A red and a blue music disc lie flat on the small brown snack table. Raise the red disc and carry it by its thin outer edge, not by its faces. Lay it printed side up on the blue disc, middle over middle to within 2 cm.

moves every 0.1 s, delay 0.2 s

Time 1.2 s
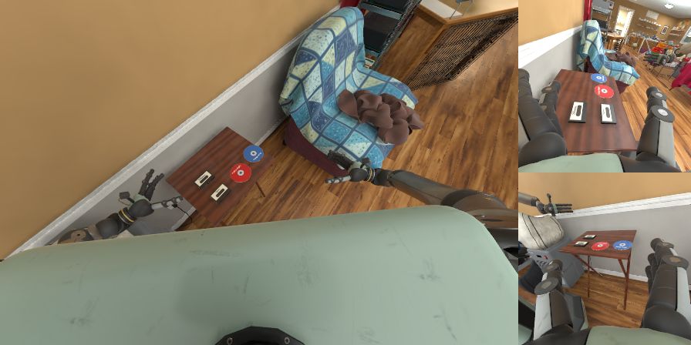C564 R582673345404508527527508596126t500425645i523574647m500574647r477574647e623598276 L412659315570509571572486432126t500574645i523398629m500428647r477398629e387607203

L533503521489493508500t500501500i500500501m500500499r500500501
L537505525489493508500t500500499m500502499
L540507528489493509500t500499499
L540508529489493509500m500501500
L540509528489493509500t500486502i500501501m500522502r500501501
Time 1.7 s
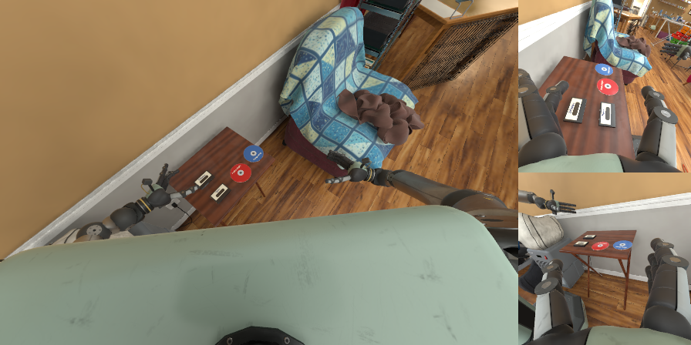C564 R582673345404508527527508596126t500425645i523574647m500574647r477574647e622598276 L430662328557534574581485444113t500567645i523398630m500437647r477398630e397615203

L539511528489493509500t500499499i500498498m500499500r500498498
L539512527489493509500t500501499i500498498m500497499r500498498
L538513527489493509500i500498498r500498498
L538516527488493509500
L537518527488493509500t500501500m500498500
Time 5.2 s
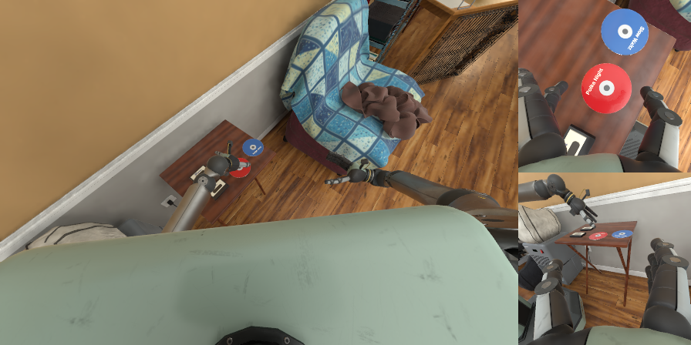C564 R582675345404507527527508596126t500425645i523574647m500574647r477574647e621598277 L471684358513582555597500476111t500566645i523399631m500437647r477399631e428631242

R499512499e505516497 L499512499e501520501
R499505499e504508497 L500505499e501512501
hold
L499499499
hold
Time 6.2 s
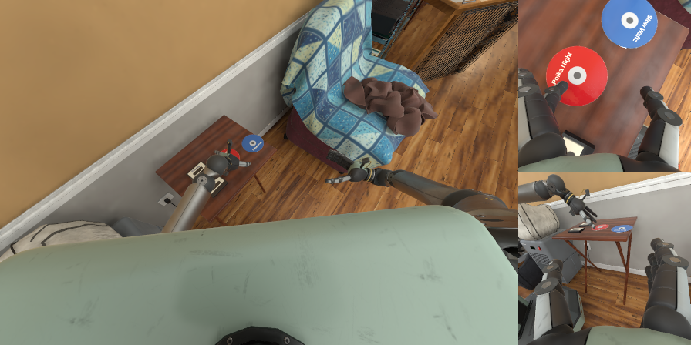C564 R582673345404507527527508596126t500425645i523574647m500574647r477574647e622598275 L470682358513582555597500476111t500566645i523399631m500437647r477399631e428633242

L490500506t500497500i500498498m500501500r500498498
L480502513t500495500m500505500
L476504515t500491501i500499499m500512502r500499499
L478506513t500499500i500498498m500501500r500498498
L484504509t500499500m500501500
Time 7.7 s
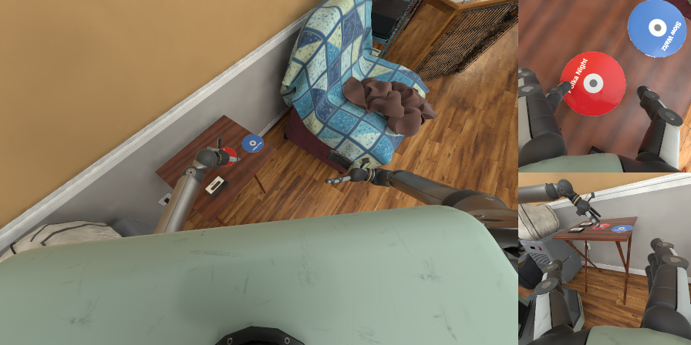C564 R582673345404507527527508596126t500425645i523574647m500574647r477574647e622598275 L458685366513582555597500476100t500560645i523401632m500442647r477401632e429632247

L491507504
L494507502
L497506501
hold
L500500499
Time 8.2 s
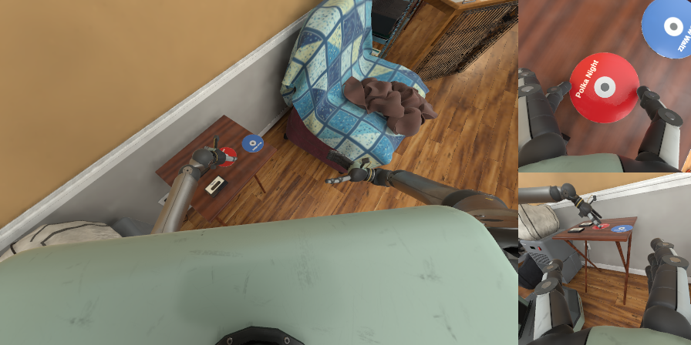C564 R582673345404507527527508596126t500425645i523574647m500574647r477574647e622598275 L454689368513582555597500476101t500560645i523401632m500442647r477401632e428632249

hold
hold
L499502499
L499503499e497499503
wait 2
L500503499t500496500i500497497m500503500r500497497
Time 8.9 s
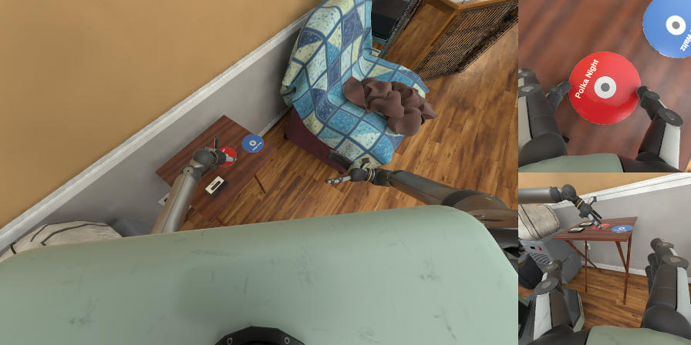C564 R582673345404507527527508596126t500425645i523574647m500574647r477574647e622598276 L454690369513582556597500476101t500560645i523401632m500442646r477401632e427631249

Lt500492500m500506500
Lt500489500m500510500
Lt500488501m500512501
Lt500497501i500497497m500506501r500497497
Lt500494501i500500499m500511501r500501500
Lt500493501i500504503m500512501r500504503
Li500505504r500506505
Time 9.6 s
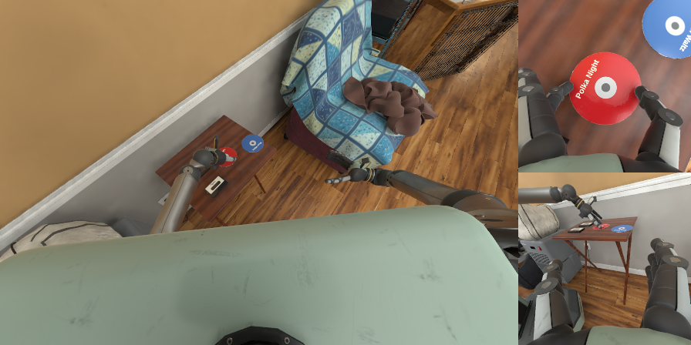C564 R582673345404507527527508596126t500425645i523574647m500574647r477574647e622598276 L454690369513582556597500476094t500557645i523402633m500445646r477402633e427631249

Li500504503r500506504
Li500503502r500506504
hold
L500503498
L500501498t500493501m500509501r500507505
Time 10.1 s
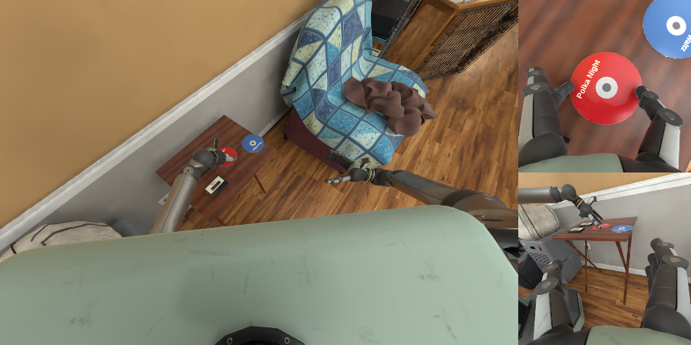C564 R582673345404507527527508596126t500425645i523574647m500574647r477574647e622598276 L454689369513582556597501477093t500557645i523412641m500446646r477404635e427631250

L500499498t500494501i500497498m500508501
L500497498t500495501i500496497m500507501
L500494499i500495496
L500491499i500495496
L500489499i500494496r500502501
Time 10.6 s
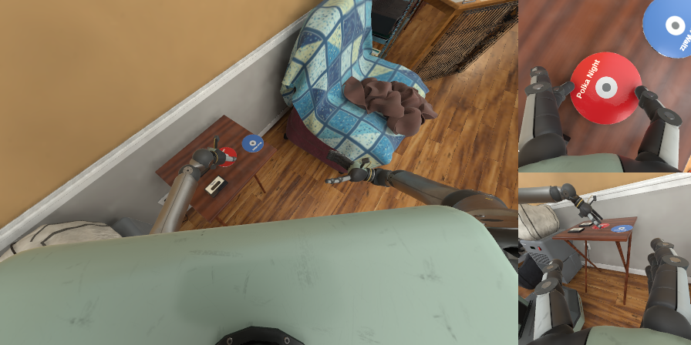C564 R582673345404507527527508596126t500425645i523574647m500574647r477574647e622598275 L454688368513582555597501476093t500557645i523413641m500446647r477409639e427631249

L499489499
L499489499t500495500m500505500
L499491499t500495500m500504500r500501501
L500494500t500500499i500489491m500501499r500486489
Lt500498499
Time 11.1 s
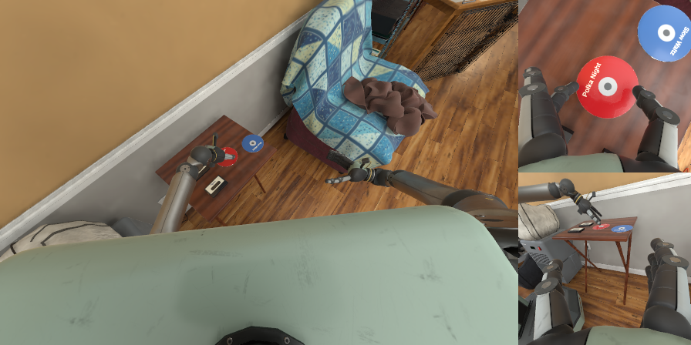C564 R582673345404507527527508596126t500425645i523574647m500574647r477574647e622598275 L454683368513582555597500476080t500552646i523407637m500454647r477412640e428632248

Lt500497499
Lt500499500i500497497m500503500r500495496
L500501499t500501500i500499499m500501500
L501503500t500505500m500496500r500499500
L502504500t500507500m500489500
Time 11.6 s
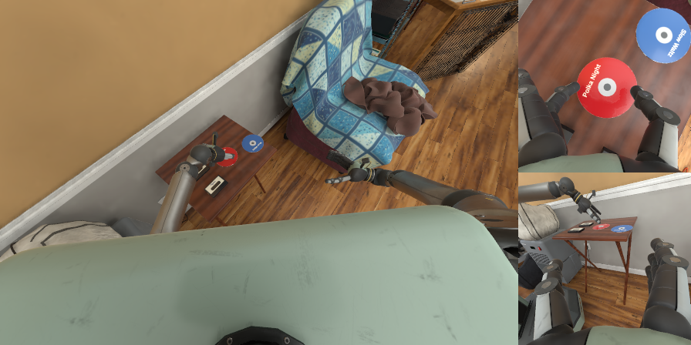C564 R582673345404507527527508596126t500425645i523574647m500574647r477574647e622598275 L454683368513582555597500476076t500550645i523398630m500456647r477398629e428632249

L502504500t500507500m500489500
L502505500m500492500
L502505500t500499500m500501500r500499499
L502504500t500501500m500499500
Lt500504500m500496500r500498498
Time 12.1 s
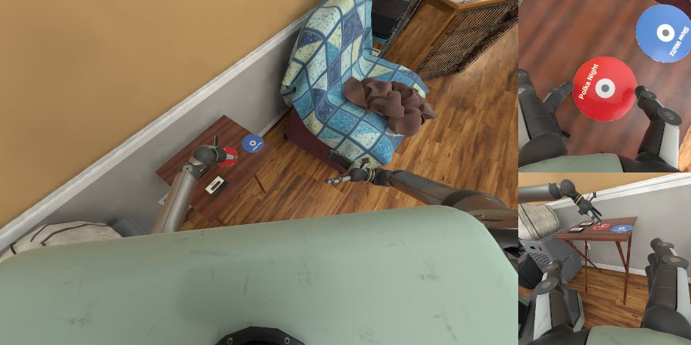C564 R582673345404507527527508596126t500425645i523574647m500574647r477574647e622598275 L456686369513582555597500476093t500556645i523397629m500445647r477399631e428632249

hold
L499499499
hold
hold
L499503499
L499509499
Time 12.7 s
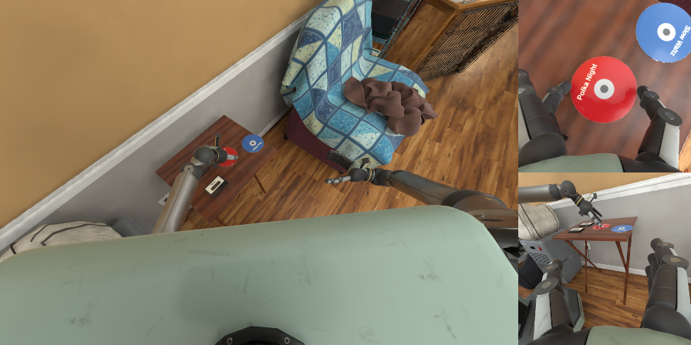C564 R582673345404507527527508596126t500425645i523574647m500574647r477574647e622598275 L456686369513582555597500476100t500560645i523397629m500441647r477399631e429632249

L500510499
L500507499
L499504499
hold
Lt500501500
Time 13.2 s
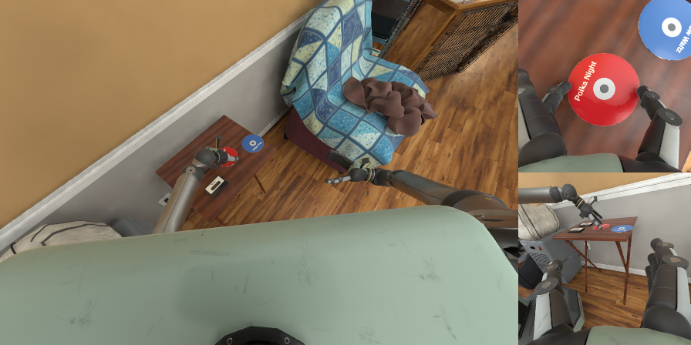C564 R582673345404507527527508596126t500425645i523574647m500574647r477574647e622598276 L456690369513582556597500476101t500560645i523397629m500441647r477399631e428632250

hold
Lt500499500m500501500r500498498
Lt500495500m500504500
Lt500491500m500507500
Lt500488500m500511500
L499503499m500512500
Lt500490500m500507500
Lt500501501m500505501r500498498
Lt500497501i500503503m500511501r500500499
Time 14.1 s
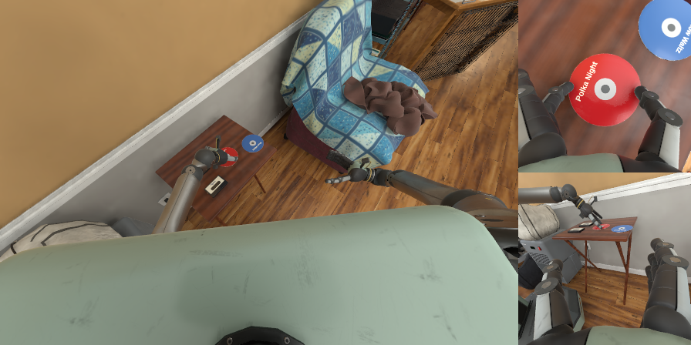C564 R582673345404507527527508596126t500425645i523574647m500574647r477574647e622598276 L456690369514582556597500476093t500556645i523397629m500445646r477400631e429632250

Lt500496501i500506505m500514501r500504503
Li500506505r500506505
Li500506505r500506505
Li500506505r500506505
Li500506505r500507505
Li500506505m500511501
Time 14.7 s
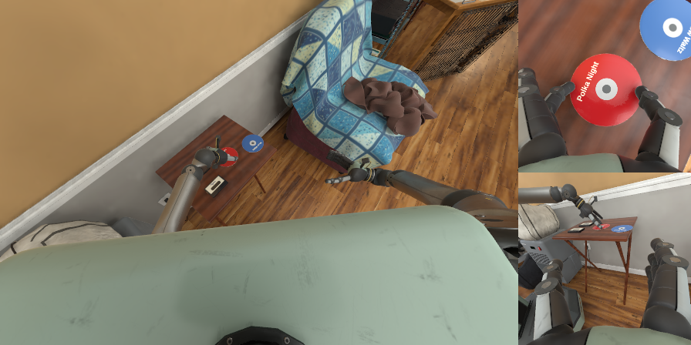C564 R582673345404507527527508596126t500425645i523574647m500574647r477574647e622598276 L456690369513582556597500477092t500557645i523404635m500447646r477404635e428631250

L501502498t500495501m500510501
L501500498t500496501i500501501m500507501r500504503
L501498498i500498499r500502502
L500496499i500496497r500501501
L500493499
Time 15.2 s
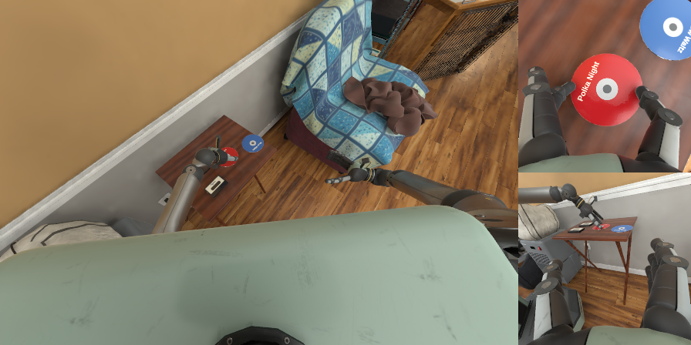C564 R582673345404507527527508596126t500425645i523574647m500574647r477574647e622598275 L456689369512582555597501476092t500558645i523411640m500448647r477407637e428631250

L499490499
L499488499r500499499
L499488499
L500490499
L500493499
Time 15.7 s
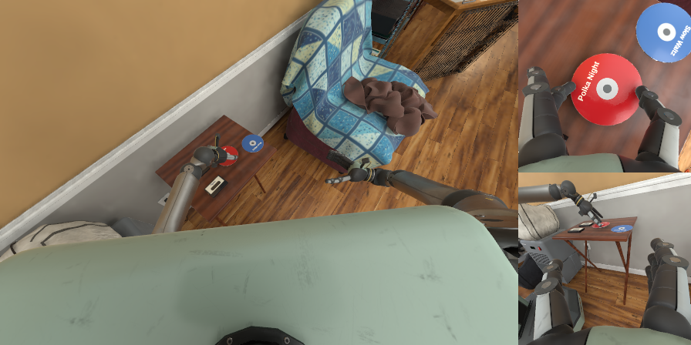C564 R582673345404507527527508596126t500425645i523574647m500574647r477574647e622598275 L456685369513582555597500476092t500558645i523410639m500448647r477408638e429632249

hold
hold
L504497503500501500500
L510494507
L517492511499502500500e505497518
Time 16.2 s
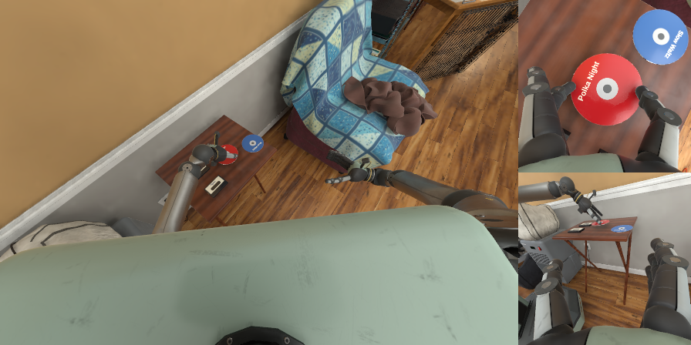C564 R582673345404507527527508596126t500425645i523574647m500574647r477574647e622598275 L456683369513582555597500476092t500558645i523410639m500448647r477410639e430632250

L522491515499503501500
L527491518499503501500
L530493520499503500500
L533495522499504500500
L533499522499504500500
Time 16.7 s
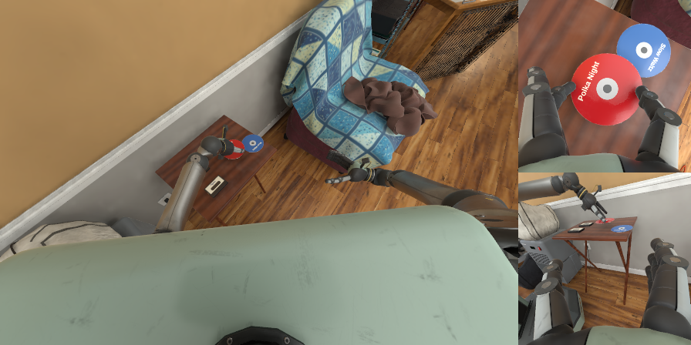C564 R582673345404507527527508596126t500425645i523574647m500574647r477574647e622598275 L468679377515583553596501472092t500558645i523410639m500448647r477410639e435629261

L532504522499503500500
L530509520499503500500
L523513515
L515516509500502500500e508489519
L508515504500502500500
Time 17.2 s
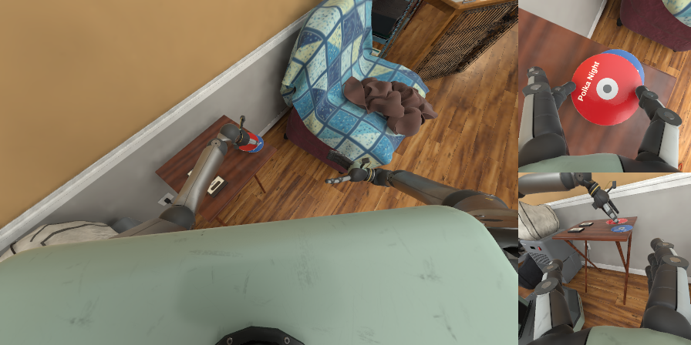C564 R582673345404507527527508596126t500425645i523574647m500574647r477574647e622598275 L485681389518585550594500466092t500558645i523410639m500448647r477410639e444623276

L503511502
L502508500500501500500
L500505500
hold
hold
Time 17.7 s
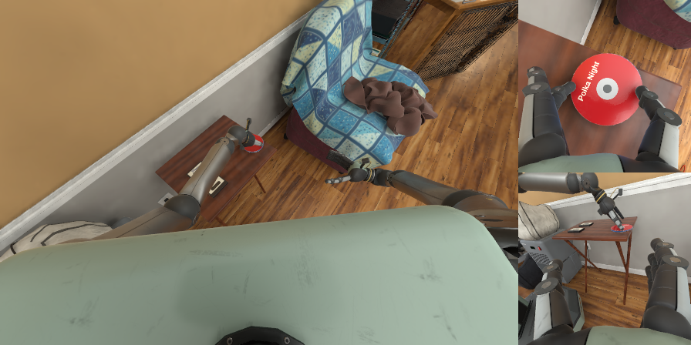C564 R582673345404507527527508596126t500425645i523574647m500574647r477574647e622598275 L489689391519585549593500464092t500558645i523410639m500448647r477410639e445620280

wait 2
Li500496497r500498498
Lt500497500i500493495m500503500r500497498
Lt500500499m500498500r500492494
L500500499t500502500i500488490m500494500r500488491
Lt500502500i500492493m500493500
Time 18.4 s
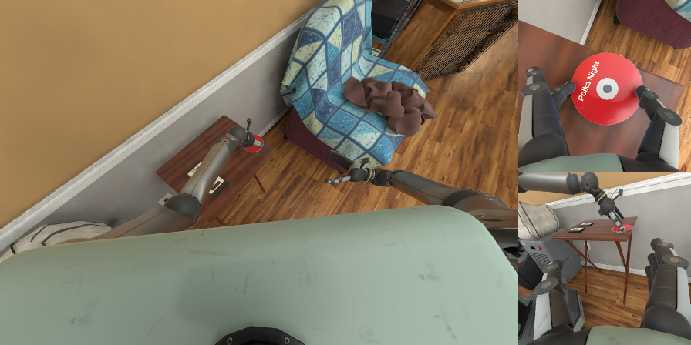C564 R582673345404507527527508596126t500425645i523574647m500574647r477574647e622598275 L488689391519585549593501464092t500558645i523406637m500448647r477408638e445620280

Li500493494r500493494
Li500496496m500498500
Lr500498498
L499498499t500501500m500499500
L499495499t500505500m500496500
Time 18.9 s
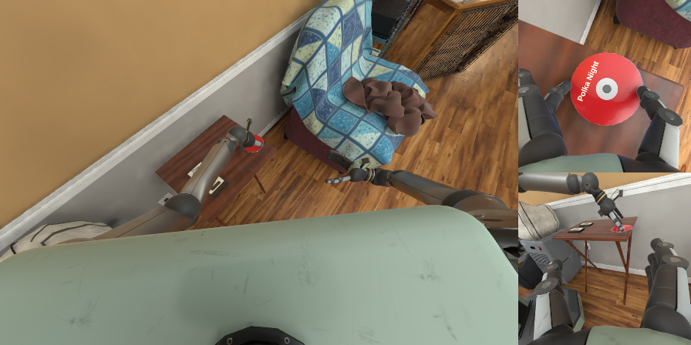C564 R582673345404507527527508596126t500425645i523574647m500574647r477574647e622598275 L489689391519585549593500464100t500560645i523399630m500442647r477398630e446620280

L499491498t500508500m500492500
L498483496t500510500m500489499
L496477493t500509501m500488500
L494469487t500509500
L492465479m500495500
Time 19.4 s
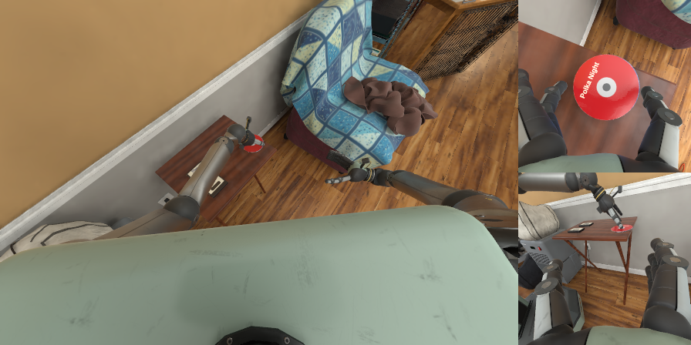C564 R582673344404507527527508596126t500425645i523574647m500574647r477574647e622598275 L488682390519585550593500464121t500569645i523398629m500431647r477398629e444622277

L488463471m500499500
L486465467e495513472
L487471469
L489478474
L492485482
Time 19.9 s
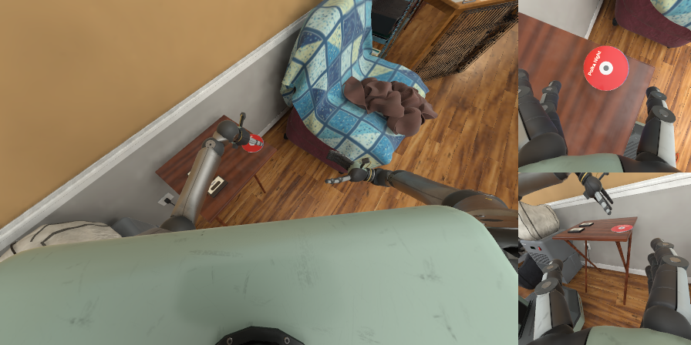C564 R582673345404507527527508596126t500425645i523574647m500574647r477574647e622598275 L483664376519585550593500464126t500575645i523398629m500426647r477397629e442629264

L495491488
L498496494500500500500
hold
L499499499
hold
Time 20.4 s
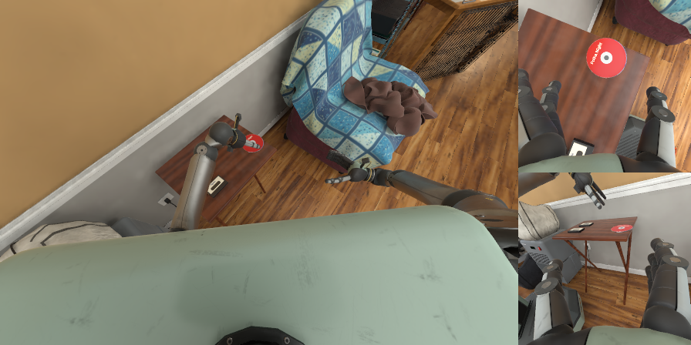C564 R582673345404507527527508596126t500425645i523574647m500574647r477574647e622598275 L480660370519585550593500464126t500576645i523398629m500426647r477397629e444630258

hold
hold
hold
hold
hold
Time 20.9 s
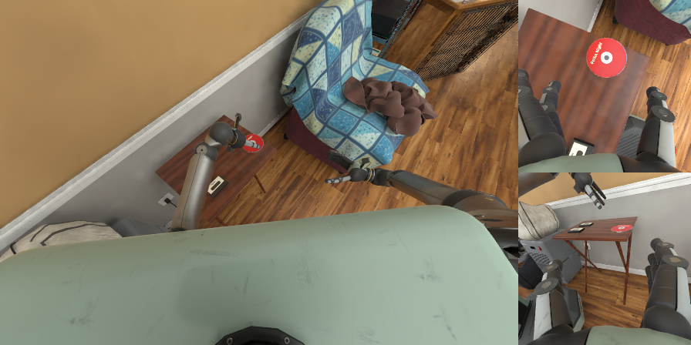C564 R582673345404507527527508596126t500425645i523574647m500574647r477574647e622598275 L480660370519585549593500464126t500576645i523398629m500426647r477397629e444630258

hold
hold
hold
hold
hold
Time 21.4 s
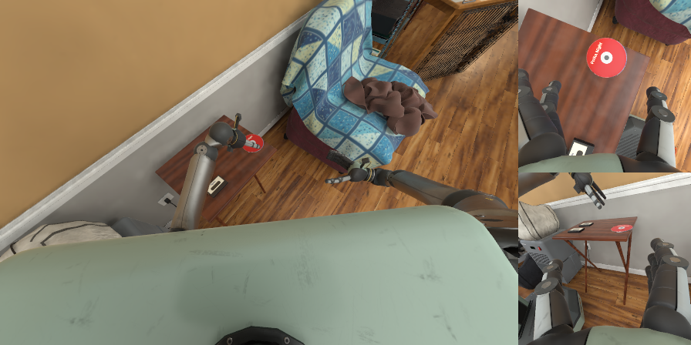C564 R582673345404507527527508596126t500425645i523574647m500574647r477574647e622598275 L480660370519585549593500464126t500576645i523398629m500426647r477397629e444630258

done
